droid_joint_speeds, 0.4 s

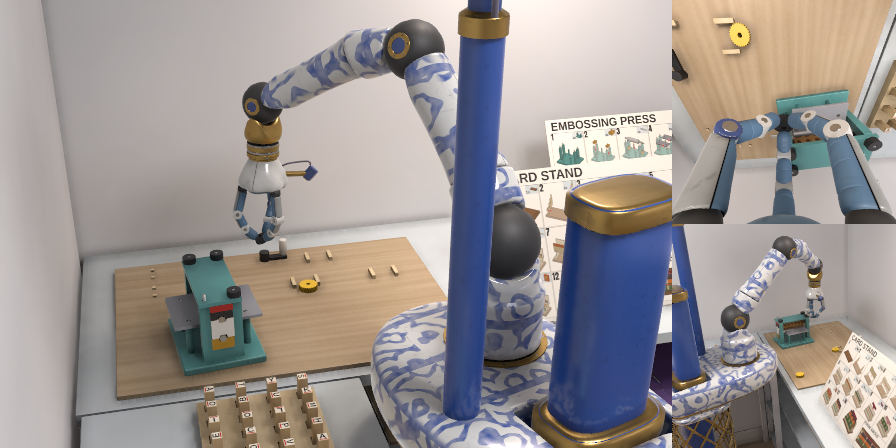R joints 4 41 32 86 -20 60 -100, 554 168 187, -3 6 -100, -67 74 6, 15, tips 0 -14 145, 12 7 145, -16 9 146. Torso joints 577. Base. Camera -883 790 935, 80 -43 -43, -48 -88 -1

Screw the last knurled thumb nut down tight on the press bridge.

[-0.16, 0.07, 0.46, 0.12, -0.34, 0.14, -0.99, 1.00, 0.000, 0.000, 0.000, 0.000, 0.000, 0.000, 0.000, 0.000, 0.000, 0.001, 0.000, 0.000, 0.000]
